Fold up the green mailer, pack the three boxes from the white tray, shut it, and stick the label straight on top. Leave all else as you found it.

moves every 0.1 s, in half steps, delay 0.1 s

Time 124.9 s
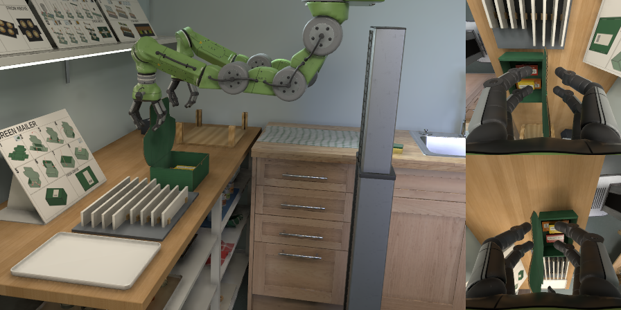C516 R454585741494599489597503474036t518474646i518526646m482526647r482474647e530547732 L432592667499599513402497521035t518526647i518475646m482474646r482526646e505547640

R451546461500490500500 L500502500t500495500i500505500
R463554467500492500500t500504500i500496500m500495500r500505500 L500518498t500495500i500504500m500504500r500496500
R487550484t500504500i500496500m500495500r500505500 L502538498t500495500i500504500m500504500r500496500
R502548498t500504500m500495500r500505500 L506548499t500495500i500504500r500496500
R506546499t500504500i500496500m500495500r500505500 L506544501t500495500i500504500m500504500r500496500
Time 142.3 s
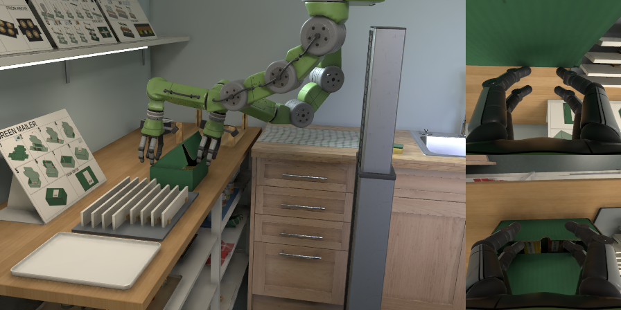C516 R479627694476597505480500402069t519457646i518542647m482543647r482457646e566588713 L429627688486599503480500402040t518528647i518472647m482472647r482528646e507562653

R486528503502502512500
R500538500 Li500496501
R504530499
R502510500500500502500m500500501 Lt500500501
hold
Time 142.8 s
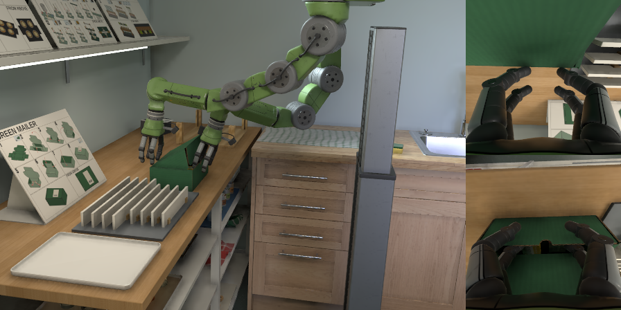C516 R476634695470595506479500402069t519457646i518542647m482543646r482457646e567590713 L429627688486599503480501402040t518529646i518472646m482472647r482528646e507562652

Li500496501
Lt500499500
Rt500503500i500497500m500497500r500503500 L508504498i500496501
Rt500509500i500492500m500492500r500509500 L512478498
Rt500512500i500488500m500488500r500512500 L520448496
Rt500512500i500488500m500488500r500512500 L541438492i500499500
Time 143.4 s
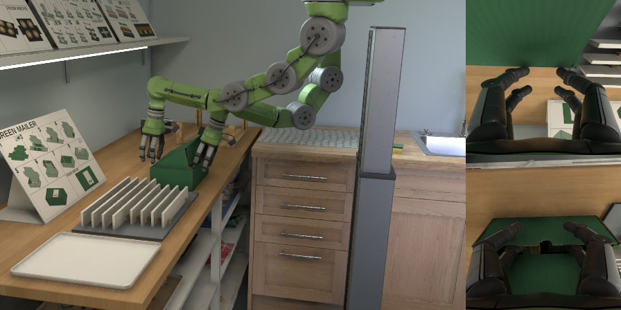C516 R476634695470595506479500402060t519462646i518538647m482540647r482461646e568590713 L430624688487599503480500402043t518528647i518469647m482472647r482528646e508563652

Rt500510500i500489500m500488500r500512500 L565450487i500502499
Rt500504500i500494500m500495500r500505500 L578460484i500503499
R502500500t500503501i500496500m500494500r500505500 L574468483
Rt500503500i500495499m500494499r500505499 L554498487i500502500
Rt500512496i500482494m500481494r500519495 L531528494
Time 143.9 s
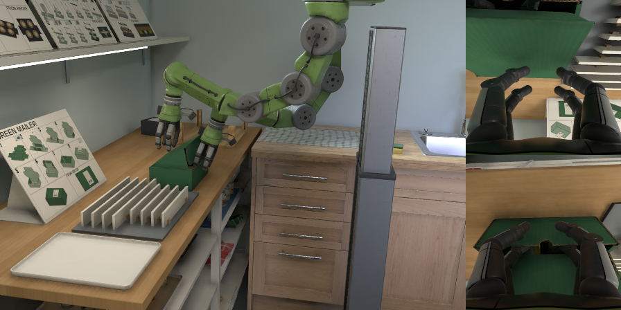C516 R477634695470595506479500402036t519473647i518526647m482530647r482470647e568590713 L446613684485599503479500402041t518528647i518471646m482472647r482528646e520571648

Rt500521492i500470488m500468488r500532489 L518536496
R500496500t500497501i500504501m500500501r500501501 L514530497
R506476499m500510504r500490504 L511524496
R514458497m500520506r500480506 L507514496t500501500
R524456495501500506500i500509502m500515503r500485503 L507510496
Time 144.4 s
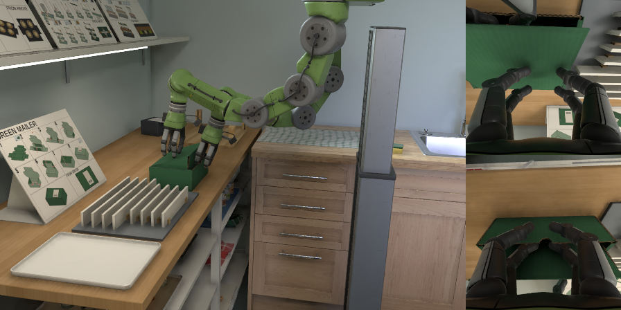C516 R477631694470595506479500402027t519477646i518520646m482520646r482480646e568590713 L449619684486599503479500402039t518527646i518472646m482472647r482528646e524575647

R532462496502500510500m500510502r500490501 L507512496i500499501
R531466504502500512500 L510520498
R528468515503500514500m500499500r500501500 L510524498
R518472529505500513500m500495499r500505499 L510526498
R512478536504500511500m500494499r500506499 L507522496
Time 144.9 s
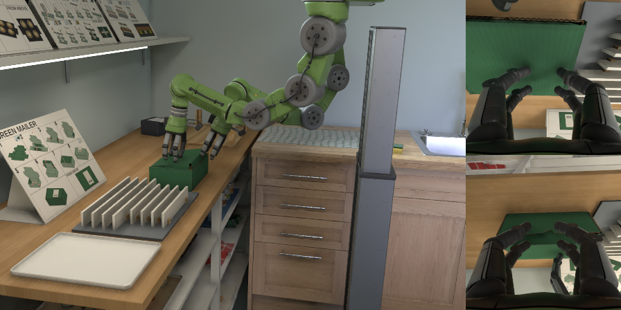C516 R484622696461592508479500402035t519474647i518525647m482531648r482469648e576590715 L451624684487599503480500402040t518528646i518472647m482472647r482528646e526577646

R506480542502500510500 L506520499
R505480542502500510500m500497499 L504516497
R503480542502500510500 L502510500
R505480542502500512500r500501500 L502496498
R505480542504500511500 L503456487500500502500
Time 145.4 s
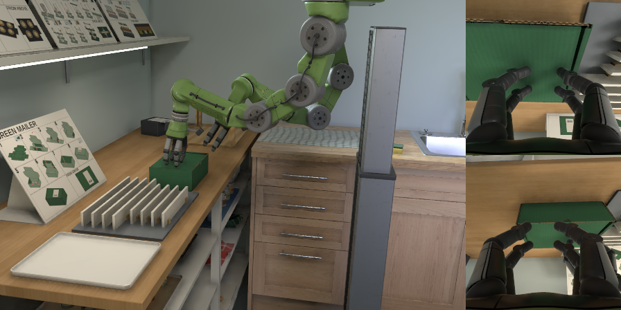C516 R484616708451587510479499402035t519474647i518525647m482525647r482474647e584591719 L452627683487599503480500402040t518528646i518472647m482472647r482528646e527578645

R505480542504500511500 L507414472501500506500
R504478540502500512500 L513402444502500510500
R506478542502502512500 L518410421502500512500e529490463
R506478540502502510500 L522418410502500512500
R506480540504500509500 L522420408500500512500
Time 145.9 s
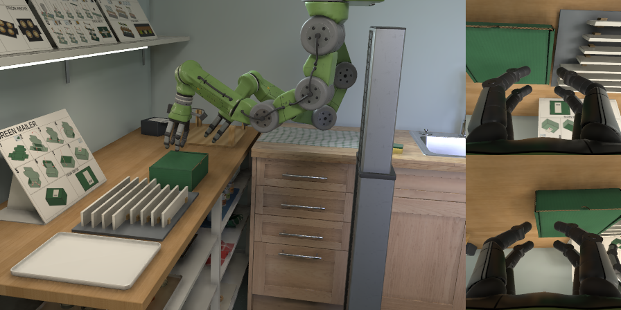C516 R485611718444582511479500402035t519474647i518525647m482525646r482474647e589591720 L454608671479598505479501402041t518528646i518471647m482472647r482528646e531577640

R503480542504500511500 L520420408500500512500
R503480542502500512500 L518420409500500512500
R503480542502500512500 L518420409500500512500
R504480540502500510500 L519424414500500512500
R506486527502502508500 L516444438502500508500
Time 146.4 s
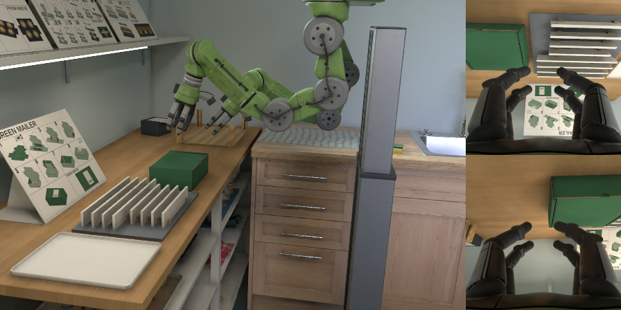C516 R485606729437576513480500402035t519474647i518525647m482525646r482474647e594591720 L458587647468594507479500402041t518528646i518471647m482472647r482528646e539574630

R503492516 L509468465501500504500
L503488485e507488496
R500498502
L502498500
hold
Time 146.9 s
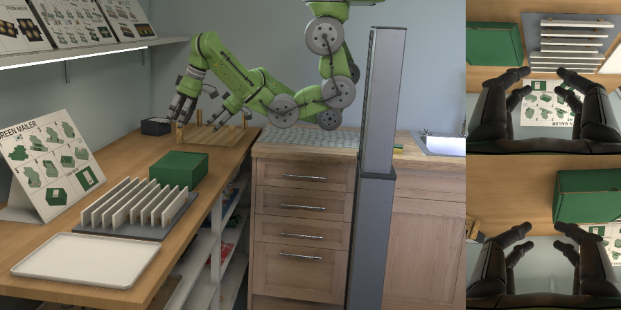C516 R486604732435575514479500402035t519474647i518525647m482525646r482474647e596591719 L459582641465594508479500402041t518528646i518471647m482472647r482528646e542570627

hold
hold
R504498499
R504498499
hold
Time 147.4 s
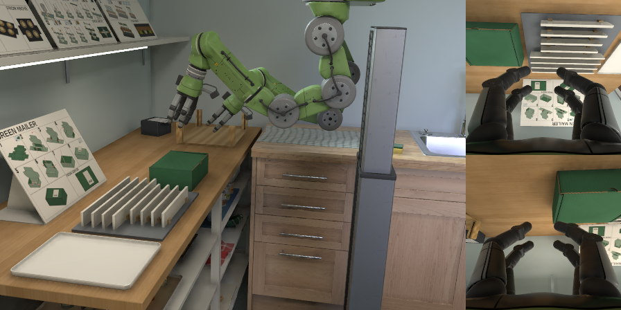C516 R486604732435575514479500402035t519474647i518525647m482525646r482474647e596591719 L460582641465593508479500402041t518528646i518471647m482472647r482528646e542570627

R502498500
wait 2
R500498502502500502500
R497496513509500502500
R487492535519500504500
R478486562532502506500e487494498
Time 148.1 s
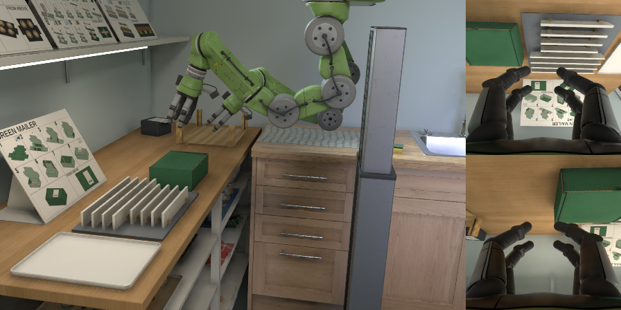C516 R485604734434573517479503402035t519474647i518525647m482525646r482474647e596591719 L460582641465593508479500402041t518528646i518471647m482472647r482528646e542570627

R469478588546502507500e482494500
R465466609560504506500e474496501
R463450628574504503500e466498503
R465432640587502498500e462498504
R468414643600502492500e456498507
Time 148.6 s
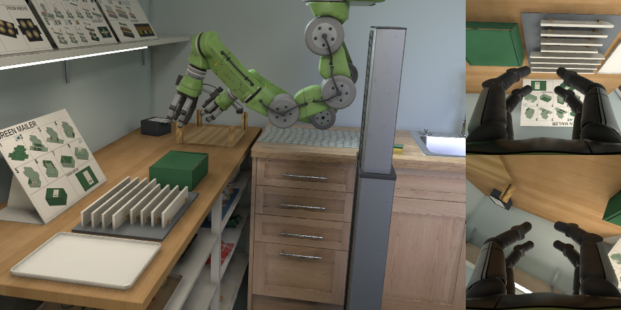C516 R476595762432554550477550416035t519474647i518525647m482525646r482475647e590591720 L460582641465593508479500402041t518528646i518471647m482472647r482528646e542570627

R471396637611502481500e453496510
R470384624621502471500e450492514
R466376605628502459500e449490519
R461380579632502446500e450488523
R450390557634502436500e448486527
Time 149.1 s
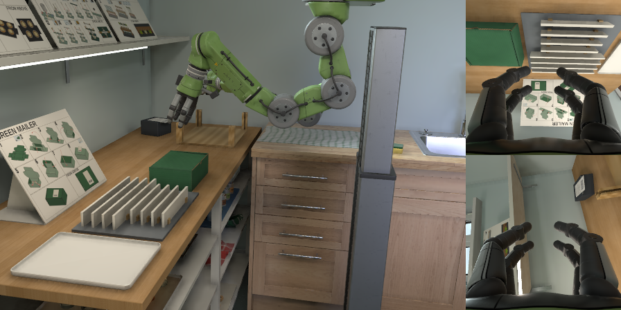C516 R466562797439493579506599513035t519474647i518525647m482525646r482475647e575588724 L460582641465593508479500402041t518528646i518471647m482472647r482528646e542570627

R441412539632502426500e450482533
R430442527628504417500e452480536
R427476523624504409500e455478540
R430508529619502404500
R440540537611500402500
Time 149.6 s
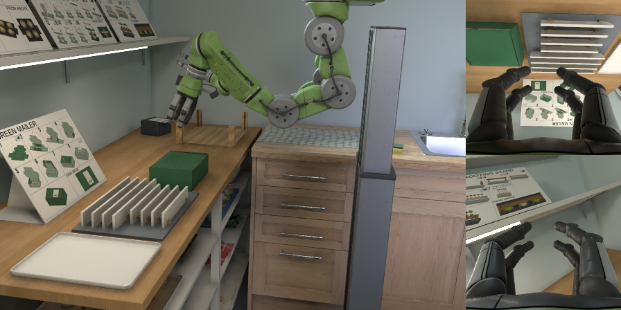C516 R449549804424468557553521582035t519474647i518525647m482525646r482475647e565584731 L460582641465593508479500402041t518528646i518471647m482472647r482528646e542570627

R454566546600498402500
R472588555589496404500
R493600565579494406500
R512604569569492410500
R531598569556492417500
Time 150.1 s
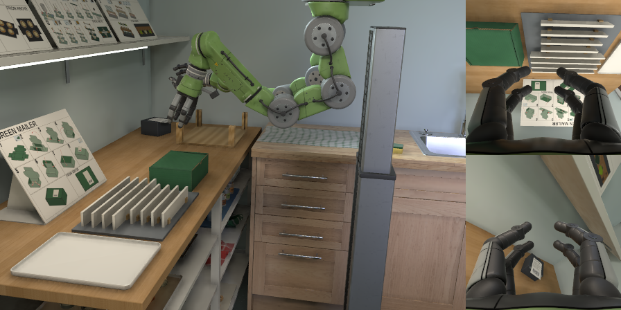C516 R440570817408503540522420556035t519474647i518525647m482525646r482475647e559577743 L460582641465593508479500402041t518528646i518471647m482472647r482528646e542570627

R541588563544494426500
R546574556536494435500
R544558546526494448500
R540542535518494460500e496478519
R527524521511496475500
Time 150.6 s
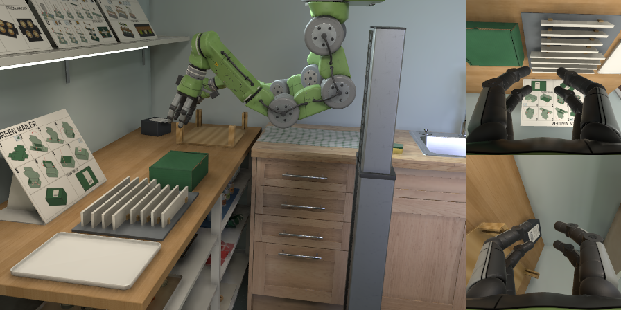C516 R452592833419542541465409524035t519474647i518525647m482525646r482475647e557571752 L460582641465593508479500402041t518528646i518471647m482472647r482528646e542570627

R516512509505500487500
R506502501
hold
hold
hold
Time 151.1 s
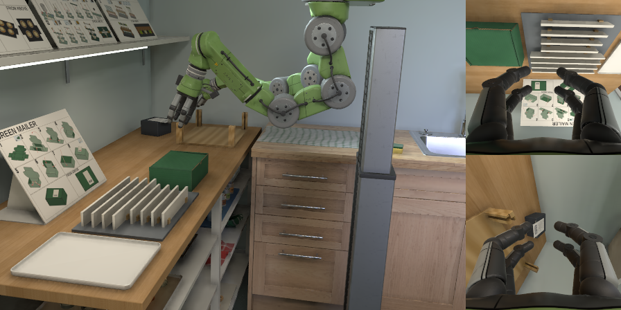C516 R453594834422546542460411521035t519474647i518525647m482525646r482475647e557570752 L460582641465593508479500402041t518528646i518471647m482472647r482528646e542570627

hold
R502496498
R502492498
R501490496
hold
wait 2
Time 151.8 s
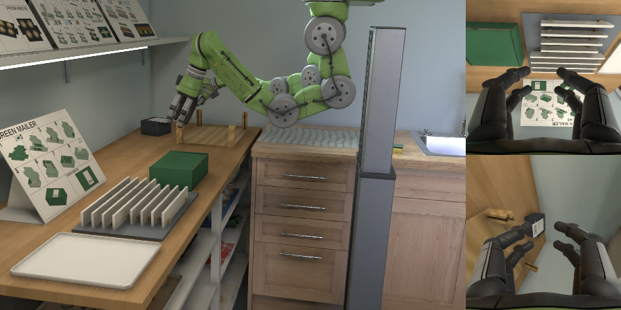C516 R453593834422546542460411522035t519474647i518525647m482525646r482475647e557570752 L460582641465593508479500402041t518528646i518471647m482472647r482528646e542570627

B501498500
B507490500
B515479499
B524467499
B530458499
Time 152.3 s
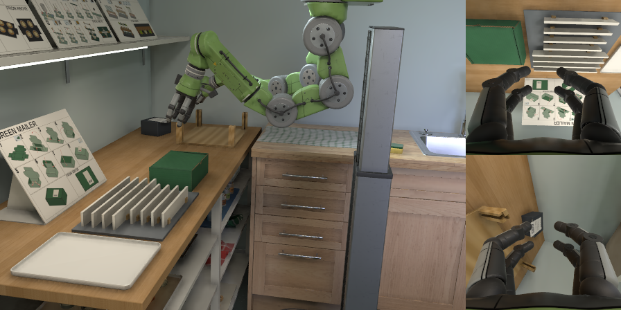C516 R452591838422545543460411521035t519474647i518525647m482525646r482475647e555570757 L458581645465593509479501402041t518528646i518471647m482472647r482528646e540570632

B535452499
B536451499
B533454499
B528460499
B522469499
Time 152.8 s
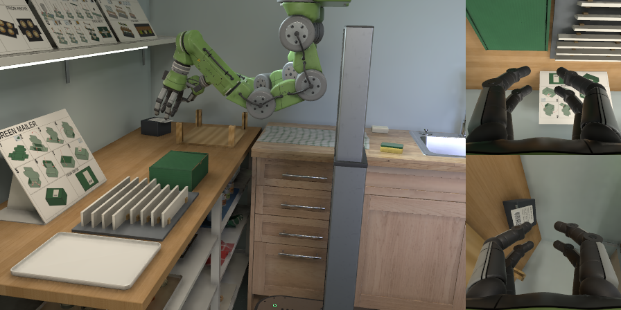C516 R439595870422546542460411522035t519474647i518525647m482525646r482475647e543570784 L444582677466594507478500402041t518528646i518471647m482472647r482528646e528570658

B513482500
hold
hold
hold
hold
